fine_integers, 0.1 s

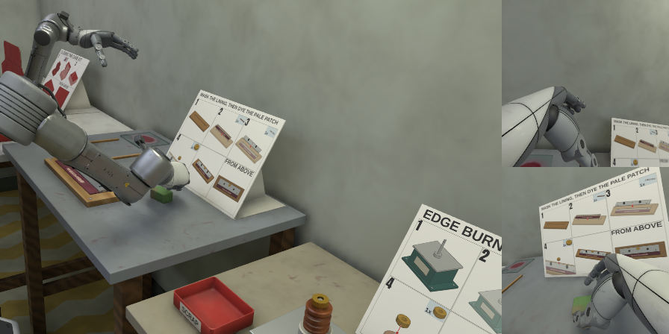R 640 -306 56, -7 76 -65, 100 8 -1, 34, tips 13 17 134, 16 87 135, 7 47 80, -11 43 71. L 639 111 346, 41 -73 -56, -91 -31 -26, 104, tips 9 10 133, 25 -112 135, 7 -113 135, -11 -113 131. Camera 200 -1450 558, 51 79 -34, 86 -51 9
64041,-30560,5622,-16246,-17626,-7448,3385,1308,1708,13399,1645,8703,13541,677,4722,8038,-1065,4319,7135,63927,11061,34648,19314,-15956,12467,10370,877,988,13310,2491,-11247,13484,652,-11254,13532,-1135,-11320,13130

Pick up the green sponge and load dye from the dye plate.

64475,-31178,4743,-16093,-17300,-7729,3120,1308,1808,13399,1643,8271,13558,678,4731,8038,-1064,4323,7183,63890,11082,34656,19298,-15951,12493,10370,877,987,13311,2492,-11248,13484,653,-11251,13532,-1135,-11320,13130
